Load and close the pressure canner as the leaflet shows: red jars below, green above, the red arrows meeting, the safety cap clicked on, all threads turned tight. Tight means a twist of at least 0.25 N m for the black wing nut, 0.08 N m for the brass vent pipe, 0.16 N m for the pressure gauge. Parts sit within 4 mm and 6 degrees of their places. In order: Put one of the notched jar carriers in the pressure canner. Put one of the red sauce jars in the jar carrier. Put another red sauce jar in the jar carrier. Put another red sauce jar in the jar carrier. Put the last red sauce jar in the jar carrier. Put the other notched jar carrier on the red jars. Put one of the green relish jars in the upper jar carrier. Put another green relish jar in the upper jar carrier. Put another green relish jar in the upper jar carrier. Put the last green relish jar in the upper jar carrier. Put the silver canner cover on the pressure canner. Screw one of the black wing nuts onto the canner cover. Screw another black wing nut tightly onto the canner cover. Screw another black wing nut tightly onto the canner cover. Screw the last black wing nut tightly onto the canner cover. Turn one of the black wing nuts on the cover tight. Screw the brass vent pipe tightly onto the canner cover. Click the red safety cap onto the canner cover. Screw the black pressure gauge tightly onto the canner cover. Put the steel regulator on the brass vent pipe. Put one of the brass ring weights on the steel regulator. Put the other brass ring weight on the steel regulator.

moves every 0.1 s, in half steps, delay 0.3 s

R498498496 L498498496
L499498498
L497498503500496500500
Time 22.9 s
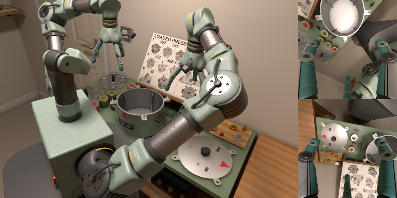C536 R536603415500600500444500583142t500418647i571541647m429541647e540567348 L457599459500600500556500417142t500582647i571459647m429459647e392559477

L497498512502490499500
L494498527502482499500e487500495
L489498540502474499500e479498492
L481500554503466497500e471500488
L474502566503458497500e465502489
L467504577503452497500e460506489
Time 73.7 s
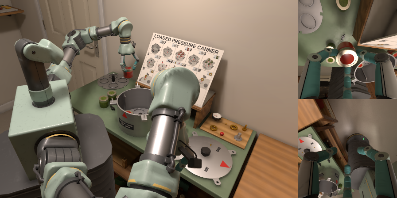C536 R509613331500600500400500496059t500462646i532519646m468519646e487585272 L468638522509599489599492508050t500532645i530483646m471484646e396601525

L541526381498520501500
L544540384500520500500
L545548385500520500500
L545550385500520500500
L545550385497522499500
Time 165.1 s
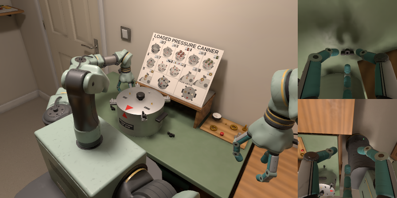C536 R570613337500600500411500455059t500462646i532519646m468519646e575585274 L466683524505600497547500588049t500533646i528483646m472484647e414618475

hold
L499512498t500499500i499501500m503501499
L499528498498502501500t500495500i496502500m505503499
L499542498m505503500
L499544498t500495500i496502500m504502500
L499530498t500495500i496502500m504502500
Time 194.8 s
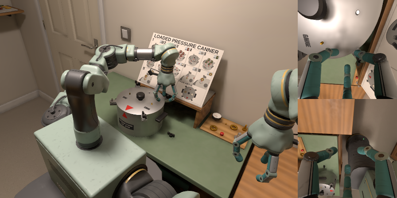C536 R570613336500600500411500455059t500462646i532519646m468519646e575585274 L520650467500600499499501600046t500528646i528484647m471483646e449599467

L535498455t500503501
L509498444t500501500
L483498444t500498499
L458496457t500496499
L442496477t500494499
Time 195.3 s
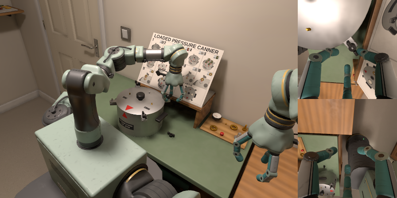C536 R570613336500600500411500455059t500462646i532519646m468519646e575585274 L530651466500600500499500600052t500537648i528484647m471483646e459599463

L439498504t500494499
L445498530t500496499
L467500551
L493500560
L522500552t500503501
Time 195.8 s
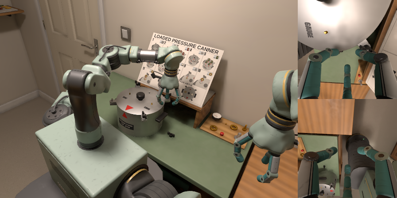C536 R570613336500600500411500455059t500462646i532519646m468519646e575585273 L522651460500600500500500600048t500531646i528484647m471483646e452599466

L543500536t500504501
L553500508t500505501
L552498484
L536498461t500503501
L519496446
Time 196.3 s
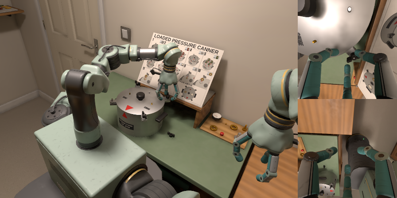C536 R570613336500600500411500455059t500462646i532519646m468519646e575585274 L524651470500600499499501600048t500530646i528484647m471483646e452599466

L510494452
L511490469t500497499
L505478491t500495499
L495468509500498500500t500494499
L478472535500490500500
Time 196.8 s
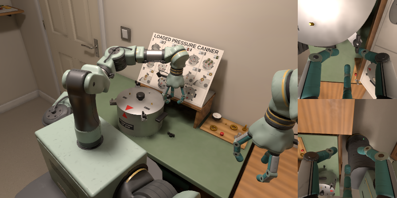C536 R570613336500600500411500455059t500462646i532519646m468519646e575585274 L530651463500600500499500600053t500538648i528484647m471483646e459599463

L465484556500482500500t500499500
L458494570500474500500t500501500
L460496569500474500500
L471498549
L484498524500490500500
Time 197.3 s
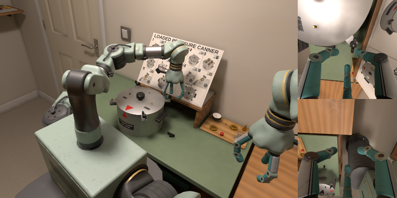C536 R570613336500600500411500455059t500462646i532519646m468519646e575585274 L528647468500600500493500600049t500532647i528484647m471483646e459596463

L492498508
hold
hold
hold
L497508499500502500500t500491500i496503500m507504500
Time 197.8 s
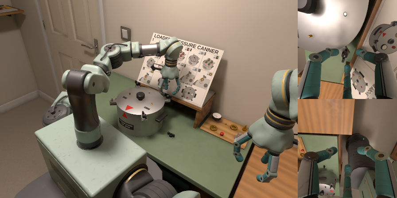C536 R570613336500600500411500455059t500462646i532519646m468519646e575585274 L524647476500600499482501598050t500533647i528484647m471483646e455596465

L497518499t500490500m509505500
L497526499t500495500i496503500m504502500
L497526499501498497500t500497500i495502500m504502500
Li495502500
L497508499501504497500t500497499i497501499m504502499
L500500500500536500500t500492497i492505496m509506496
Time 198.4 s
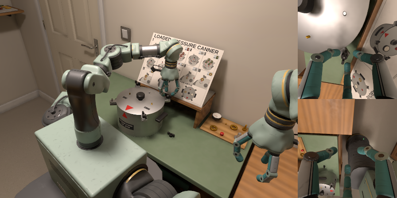C536 R570613336500600500411500455059t500462646i532519646m468519646e575585274 L524649476500600500483500599036t500525647i525486647m478487647e455598465

L502498499500570500500t500499500i499501500m500501500
L506498498500596500500t500502501m498499501
L507498497500606500500m496497502
L507498495500608500500
L507498495502608499500m498496501
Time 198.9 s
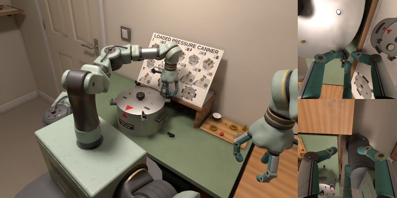C536 R570613336500600500411500455059t500462646i532519646m468519646e575585274 L524652476500600500499500600023t500519645i518490645m483491645e454599465

L506498493502610499500i500502500
L505498491502610499500m499494501
L502498488500610500500i500504500
L500498489500610500500i500505500m500493501
L497498488500610500500i499507499
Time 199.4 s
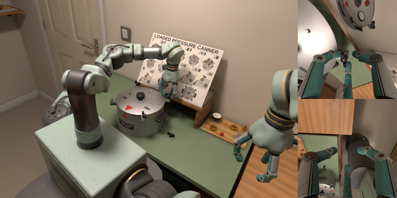C536 R570613336500600500411500455059t500462646i532519646m468519646e575585274 L527652475500600500570500572030t500523647i520485647m479492646e456597464

L495498489500606500500m499491501
L494498492500588500500i498509499m499490502
L495498493499566498500i497510498
L494500496499548498500i496512498m500486502
L495500498499540498500i496514497m500484502
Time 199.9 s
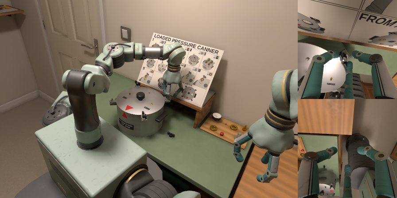C536 R570613336500600500411500455059t500462646i532519646m468519646e575585274 L527652473500600500600500501032t500523647i521482648m479496646e457595463

L495500498500538500500i496516497m500483502
L496498500500496500500i496518496m500481502
Li496519496m501480502
Li495520495m501479502
Li495520495m501479502
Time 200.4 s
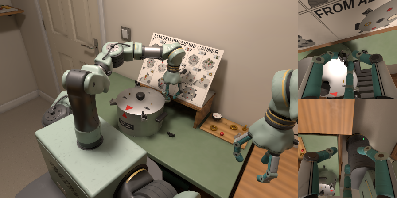C536 R570613336500600500411500455059t500462646i532519646m468519646e575585274 L527652472500600500593500464033t500523647i520479648m478498646e457594463

Li494521495m501478502
L497498499t500504500i497520495m499475501
L498496501500490500500t500506500i500519495m495473501
L498494501500476500500i501519494m495472500
L499476487500476500500t500503500i501520494m495472500
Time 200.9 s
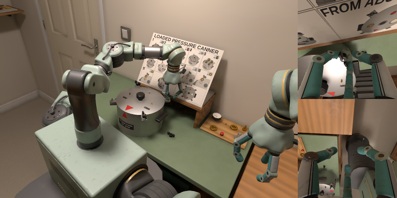C536 R570613336500600500411500455059t500462646i532519646m468519646e575585274 L527652472500600500596500472032t500523647i521481648m478495646e457594463

L503456466503486501500i501519494m499486499
L514454425507494506500i500515495m502508500
L521470385511496511500i497514495m503515501
L524510366513496516500i490513494m503514500
L524546366513496516500i475514493m500510500
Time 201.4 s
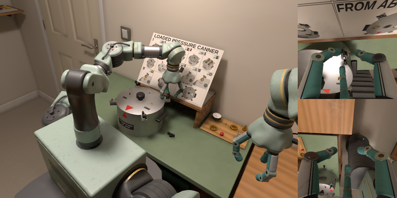C536 R569613337500600500411500455059t500462646i532519646m468519646e575585274 L526650471499600500599501484051t500529647i528489646m474466646e457593462

L515586398514496518500i490495500
L509612424511494517500i499487504
L504628448510494513500i503488504
L501632461507496510500i502492502
L500616474505498507500
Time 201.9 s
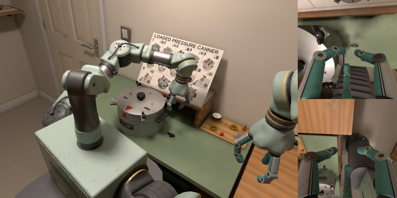C536 R570613335500600500411500455059t500462646i532519646m468519646e575585273 L531653448489599509599512489038t500529647i523499642m475484647e468590455

L499594483
L499558492
L497528497
hold
hold
